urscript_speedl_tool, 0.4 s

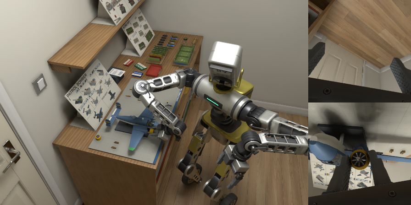R -41 1137 999, -68 60 42, -28 32 -90, 31. L 266 957 599, -33 94 -6, 18 0 -98, 110. Base. Camera 1228, -2 67 74, 100 3 0

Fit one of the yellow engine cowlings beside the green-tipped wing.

speedl(in_tool([0.038, 0.008, 0.027, 0.01, -0.13, -0.02]), a=5) # right
rq_move(255) # right
speedl(in_tool([0.000, 0.000, 0.000, 0.00, 0.00, 0.00]), a=5) # left
rq_move(0) # left
set_base([0.000, 0.000, 0.000])
